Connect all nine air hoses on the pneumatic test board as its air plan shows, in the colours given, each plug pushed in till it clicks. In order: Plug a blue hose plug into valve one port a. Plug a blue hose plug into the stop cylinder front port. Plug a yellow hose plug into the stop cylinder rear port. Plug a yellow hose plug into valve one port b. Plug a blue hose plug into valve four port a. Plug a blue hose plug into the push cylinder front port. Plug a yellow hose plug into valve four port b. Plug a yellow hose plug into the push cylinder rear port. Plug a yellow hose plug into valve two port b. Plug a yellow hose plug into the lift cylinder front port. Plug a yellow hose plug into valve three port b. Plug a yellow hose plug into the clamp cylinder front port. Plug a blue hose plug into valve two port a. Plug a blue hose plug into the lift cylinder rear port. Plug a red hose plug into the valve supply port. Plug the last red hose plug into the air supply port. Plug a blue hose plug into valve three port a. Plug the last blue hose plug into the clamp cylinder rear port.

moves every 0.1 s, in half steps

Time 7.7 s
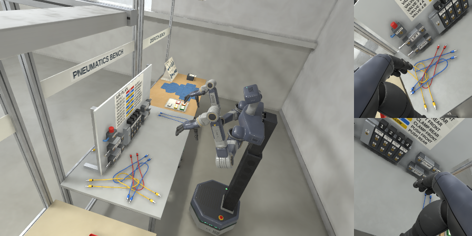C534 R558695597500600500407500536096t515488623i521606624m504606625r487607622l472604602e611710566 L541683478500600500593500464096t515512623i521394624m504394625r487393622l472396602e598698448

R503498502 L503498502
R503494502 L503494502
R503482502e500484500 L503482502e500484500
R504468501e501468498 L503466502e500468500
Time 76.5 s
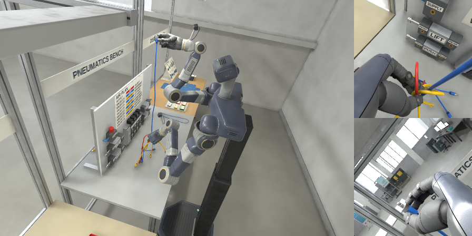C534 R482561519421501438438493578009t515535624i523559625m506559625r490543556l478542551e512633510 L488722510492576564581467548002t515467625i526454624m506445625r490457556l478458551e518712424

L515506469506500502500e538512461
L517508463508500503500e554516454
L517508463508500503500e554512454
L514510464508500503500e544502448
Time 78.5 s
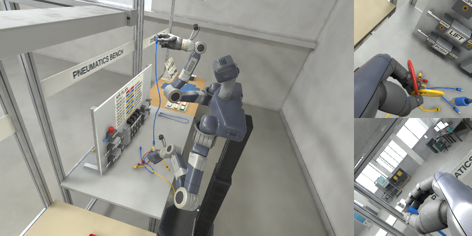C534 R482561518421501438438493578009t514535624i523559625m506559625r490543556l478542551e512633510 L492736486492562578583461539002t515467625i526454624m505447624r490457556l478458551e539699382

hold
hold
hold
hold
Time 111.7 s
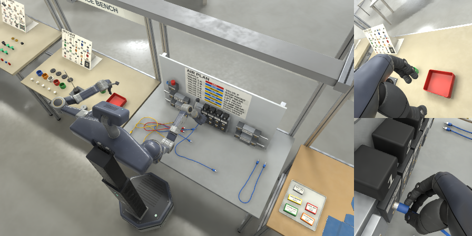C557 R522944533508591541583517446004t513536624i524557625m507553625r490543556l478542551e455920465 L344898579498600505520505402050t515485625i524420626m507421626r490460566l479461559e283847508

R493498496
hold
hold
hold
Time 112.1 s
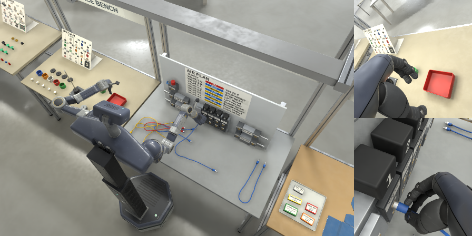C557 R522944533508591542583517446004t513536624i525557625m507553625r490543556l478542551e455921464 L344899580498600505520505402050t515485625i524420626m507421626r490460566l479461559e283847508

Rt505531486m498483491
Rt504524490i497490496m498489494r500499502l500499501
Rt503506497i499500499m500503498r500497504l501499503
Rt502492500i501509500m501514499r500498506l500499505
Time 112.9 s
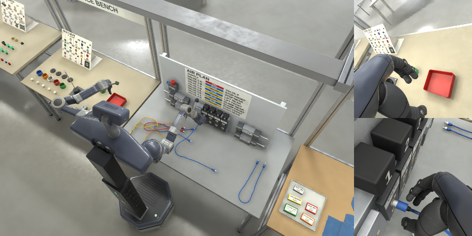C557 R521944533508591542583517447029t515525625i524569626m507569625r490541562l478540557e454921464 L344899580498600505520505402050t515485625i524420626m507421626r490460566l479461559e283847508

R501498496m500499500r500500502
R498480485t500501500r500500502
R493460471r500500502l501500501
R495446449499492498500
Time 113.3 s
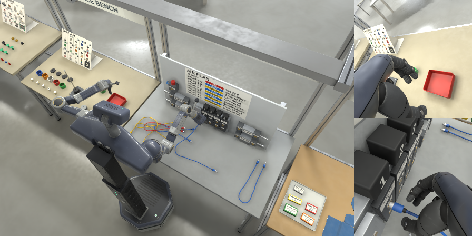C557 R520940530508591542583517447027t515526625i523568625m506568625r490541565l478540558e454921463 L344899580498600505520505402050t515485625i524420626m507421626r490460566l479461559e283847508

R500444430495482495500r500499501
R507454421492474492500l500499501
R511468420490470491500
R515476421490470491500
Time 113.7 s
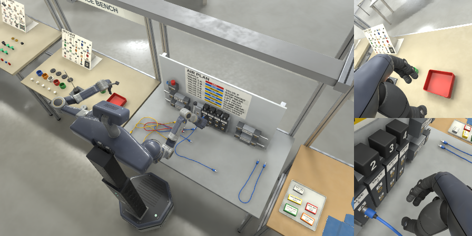C557 R521930514506592538592510462027t515526625i523568625m506568625r490540566l479539560e454926455 L344899580498600505520505402050t515485625i524420626m507421626r490460566l479461559e283847508

R515476421490470489500 L501498498
R516476419491468487500
R518476418493468488500
R520476416493468488500
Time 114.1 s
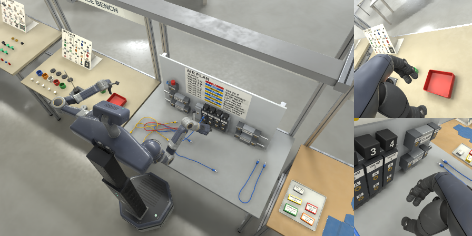C557 R525924497505594534599500484027t515526625i523568625m506568625r490540566l479539560e453930445 L344899580498600505520505402050t515485625i524420626m507421626r490460566l479461559e283847508

R521474415493470488500
R521474413495470486500
R521474413495470486500
R521474413495470486500
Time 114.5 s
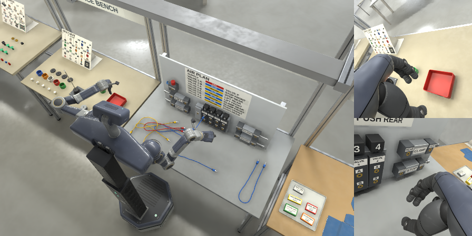C557 R529919478508595531599490508027t515526625i523568625m506568625r490540566l479539560e454932438 L344899580498600505520505402050t515485625i524420626m507421626r490460566l479461559e283847508

R521474415497468487500
R521476415497470487500
R520476416499472487500
R513484445500482492500
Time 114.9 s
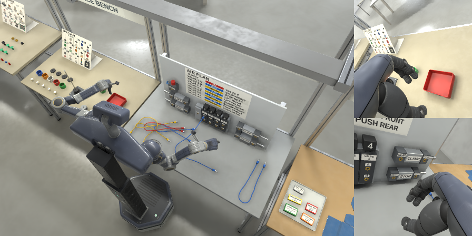C557 R533914462510595531594481527027t515526625i523568625m506568625r490540566l479539560e459932436 L344899580498600505520505402050t515485625i524420626m507421626r490460566l479461559e283847508

R504494478499492496500
hold
hold
hold
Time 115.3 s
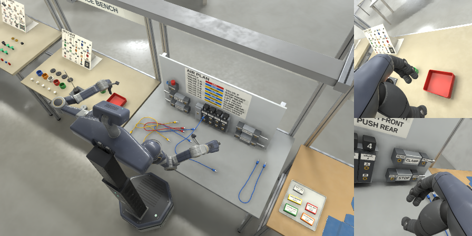C557 R534913458511594531592479533027t515526625i523568625m506568625r490540566l479539560e460931435 L344899580498600505520505402050t515485625i524420626m507421626r490460566l479461559e283847508

hold
R501500498 B500499500
B500493500
B499485500
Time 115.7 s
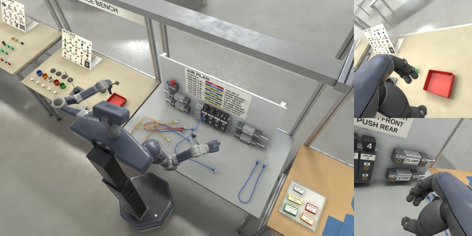C557 R535912458511594531592479533027t515526625i523568625m506568625r490540566l479539560e461931435 L345899580499600505520505402050t515485625i524420626m507421626r490460566l479461559e284847507

B499476500
B499468500
B499461500
B498455499
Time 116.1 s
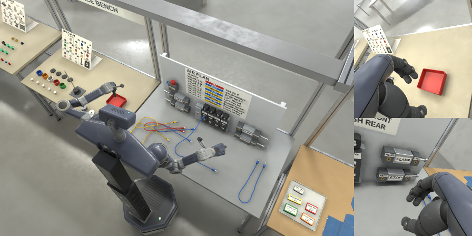C557 R546913450511594531592479533027t515526625i523568625m506568625r490540566l479539560e472931427 L356899572498600505520505402050t515485625i524420626m507421626r490460566l479461559e295847500

B498448499
B498443500
B497439500
B497435499
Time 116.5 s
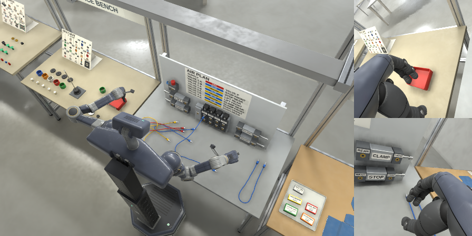C557 R566913436511594531592479533027t515526625i523568625m506568625r490540566l479539560e492931413 L376899558498600505519505402050t515485625i524420626m507421626r490460566l479461559e315847486

B497432499
B498431500
B498430500
B497431499
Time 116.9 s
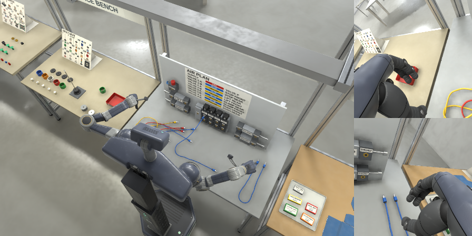C557 R591913418511594531592479533027t515526625i523568625m506568625r490540566l479539560e517931396 L402898540498600505519505402050t515485625i524420626m507421626r490460566l479461559e340847469

B497433499
B498435500
B498438500
B497442499
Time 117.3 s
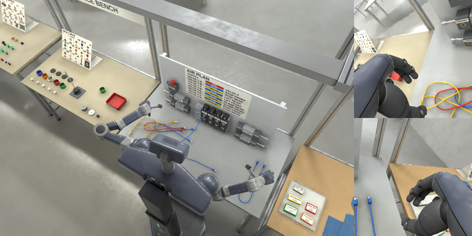C557 R615913401511594531592479533027t515526625i523568625m506568625r490540566l479539560e541931379 L426898524498600505519505402050t515485625i524420626m507421626r490460566l479461559e364847452

B498448499
B498454500
B498461500
B499468500
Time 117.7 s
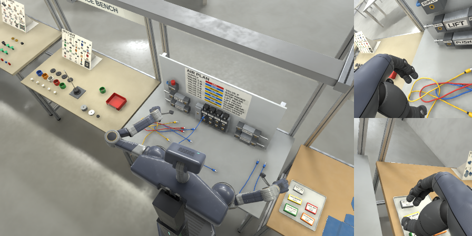C557 R633913389511594531592479532027t515526625i523568625m506568625r490540566l479539560e558931367 L443898512498600505519505402050t515485625i524420626m507421626r490460566l479461559e381847441

B499476500
B499484500
B500493500
hold
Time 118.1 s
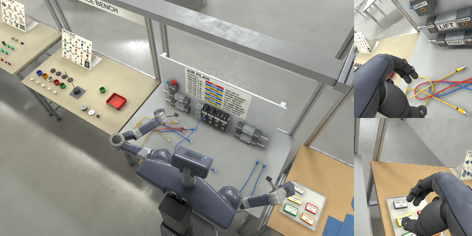C557 R639913384511594531592479532027t515526625i523568625m506568625r490540566l479539560e564931363 L449898507498600505519505402050t515485625i524420626m507421626r490460566l479461559e387847436

hold
hold
hold
hold
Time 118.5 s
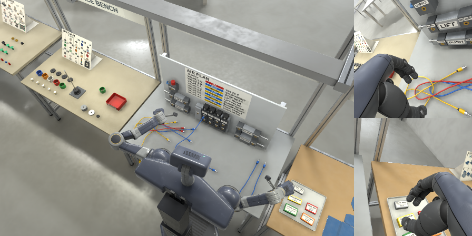C557 R638912385511594531592479533027t515526625i523568625m506568625r490540566l479539560e564931363 L448899508499600505519505402050t515485625i524420626m507421626r490460566l479461559e387847437

hold
hold
hold
L527520476501510498500t500498500i500502500m500502500
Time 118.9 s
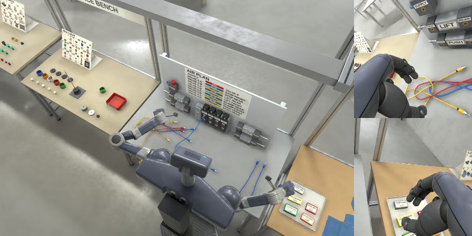C557 R638913385511594531592479532027t515526625i523568625m506568625r490540566l479539560e564931363 L449898508498600505519505402050t515485625i524420626m507421626r490460566l479461559e387847436

L559540452501520496500t500490500i500511500m500511500
L569546442499522496500t501496499i499502499m500502499e505526520
L569546442499520496500t501487498i499506499m499506499r500500498l500500498e513524528
L569548444499520496500t500496500i500505500m500504500r499500500l500500501e514526533
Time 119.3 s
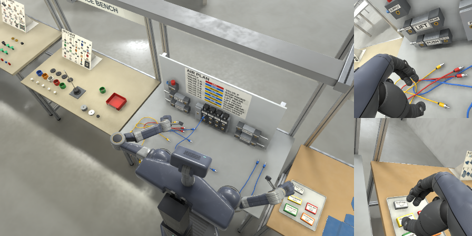C557 R638913385511594531592479532027t515526625i523568625m506568625r490540566l479539560e564931363 L461907499501600505506505400038t515479624i524426625m507427625r490460566l479461559e388852440

L568548446499518496500i500504500m500504500r500500501l500500501e523530544
Re500500500 L568546446499518496500t500500501i500504500m500503500r500500501l500500501e528534549
L569546444499518498500t501491498i499504499m500505499r500500499l500500499e533540554
Re505506503 L567548443499516498500t500499500i500501500m499500500r500500499l501500500e543544557
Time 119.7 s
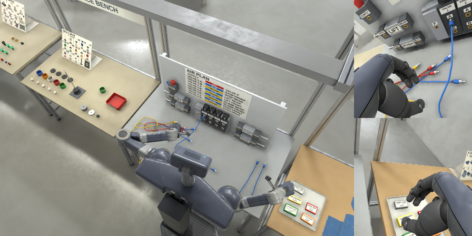C557 R638913385511594531592479533027t515526625i523568625m506568625r490540566l479539560e564932363 L476918487505600504492504400028t515475625i523431625m506431625r490460566l479461560e394860451

L569546444499516496500m500500501e551544557
L569548444499516496500m500499501r500500501l500500501
L569548444499518498500
L568546446499518498500
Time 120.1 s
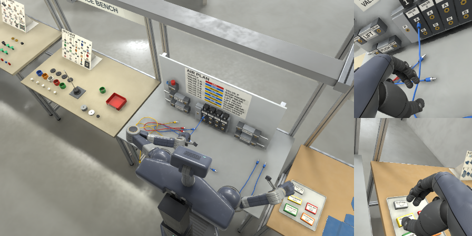C557 R638913385511594531592479532027t515526625i523568625m506568625r490540566l479539560e564932363 L493930473508600502478504403027t515474625i523432625m506432626r490460566l479461560e407871463

L566546445499516498500e576554541
L566548445499516498500e577550535
L568548446499518496500e580550526
L568548446499518496500e578552519
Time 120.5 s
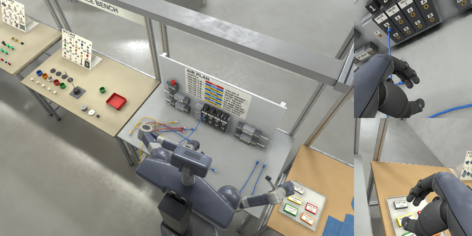C557 R638913385511594531592479532027t515526625i523568625m506568625r490540566l479539560e564931363 L509940462510599500466504406027t515474625i523432625m506432626r490460566l478461560e424883471

L566546445499518498500e577550513
L566546445499518498500e575546506
L566546445497520495500e571540498
L562544448497520495500e561534496
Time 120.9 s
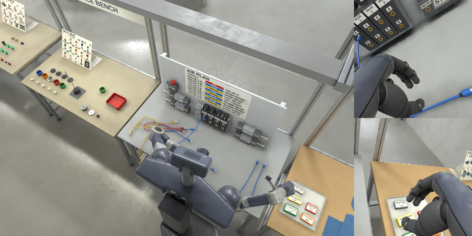C557 R638913385511594531592479532027t515526625i523568625m506568625r490540566l479539560e564931363 L524951450512599497453503412027t515474625i523432625m506432626r490460566l478461560e440893472

L553536458497518497500e549526495
L530520475499512498500
hold
L498500499
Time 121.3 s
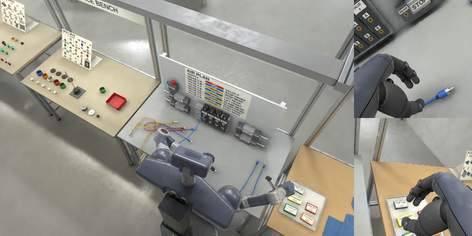C557 R638913385511594531592479532027t515526625i523568625m506568625r490540566l479539560e564931363 L531956444513599495445503417027t515474625i523432625m506432626r490460566l478461560e447897471

hold
L501502498
L515522490
L530542481
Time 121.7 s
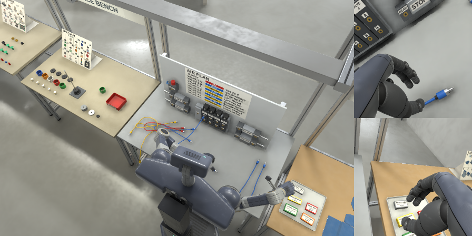C557 R638913385511594531592479532027t515526625i523568625m506568625r490540566l479539560e564931363 L533958443513599495445503417027t515474625i523432625m506432626r490460566l478461560e449898470

L533552476e540532484
L530554479500502500500e536528483
L518548486e521522485
L506540493e509516488
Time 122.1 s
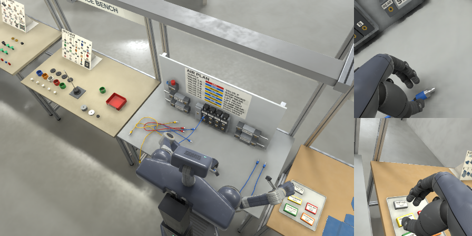C557 R639913385511594531592479532027t515526625i523568625m506568625r490540566l479539560e564931363 L539970439513599495444503417027t515474625i523432625m506432626r490460566l478461560e456905467

L499530496e504510493
L499520498
L498510499
L498504499
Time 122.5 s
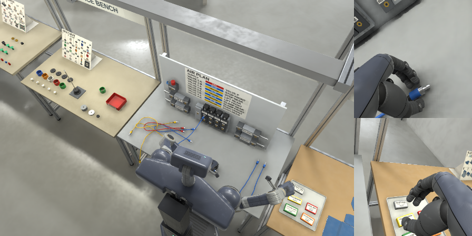C557 R638913385511594531592479532027t515526625i523568625m506568625r490540566l479539560e564931363 L540974439513599495444503417027t515474625i523432625m506433625r490460566l478461560e456906465

hold
Lm500499500
Lt500495500i500504500m500504500
Lt500494500m500505500
Li500505500
Lt500494499i500505500m500505500
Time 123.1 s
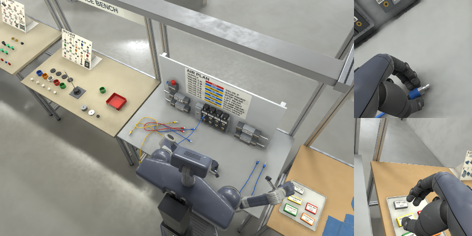C557 R638913385511594531592479532027t515526625i523568625m506568625r490540566l479539560e564931363 L540974439513599494444503417019t515471625i524436625m506437625r490460566l478461560e457906465

Lt500494499i500505500m500505500
Li500505500
Lt500501500i500505500m500504500
Lt501495498i500503499m500501499r500500499l501500499
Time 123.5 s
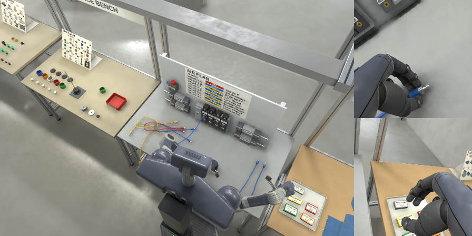C557 R638913385511594531592479532027t515526625i523568625m506568625r490540566l479539560e564931363 L540974439513599495444503417012t515468624i524440626m506441625r490460566l478461560e457906465

L495500497t502485495i499506497m499505497r500500497l501500497
L494488500t503475491i498509496m499509496
L491468504t503475491i498511496m499510496r500500497
L488444507t502477491r500500497l501500497
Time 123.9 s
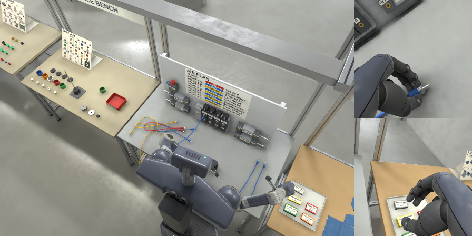C557 R638913385511594531592479532027t515526625i523568625m506568625r490540566l479539560e564931363 L539971440513599495444503417009t515465624i524440625m506441625r490460563l479461557e455905466

L485434508i498512495m500511495e488470520
L488456505r500500497
Lr500500497l500500498
L498498499
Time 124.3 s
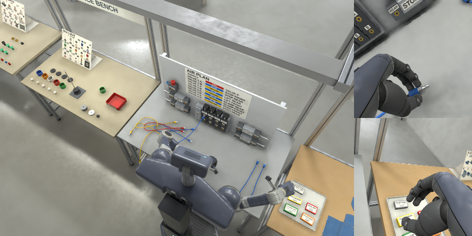C557 R638913385511594531592479532027t515526625i523568625m506568625r490540566l479539560e564931363 L537962441513599495444503417009t515465624i524441625m507441625r490460560l479461554e454901469

Lr500499497l500500498
hold
hold
Lm499512494r500499499l500499499
L498498501
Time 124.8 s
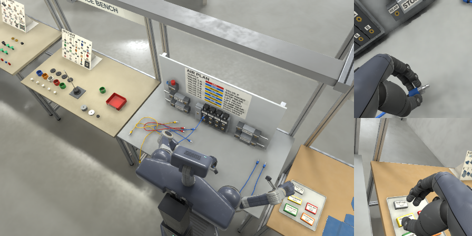C557 R638913385511594531592479532027t515526625i523568625m506568625r490540566l479539560e564931363 L537962441513599495444503417009t515465624i524441625m507441625r490459557l479460552e454901469

hold
Lt503478491r499499499l500499499
hold
hold
L499486498r500498499l500499500
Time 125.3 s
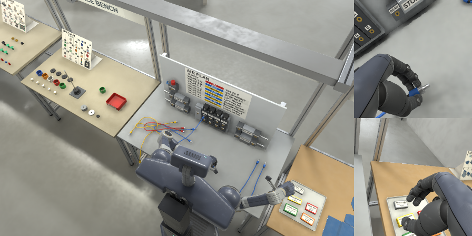C557 R638913385511594531592479532027t515526625i523568625m506568625r490540566l479539560e564931363 L537962441513599495444503417009t515465624i524441625m507441625r490458556l478459551e453901469

L499476498
L499482498
hold
L498498499
hold
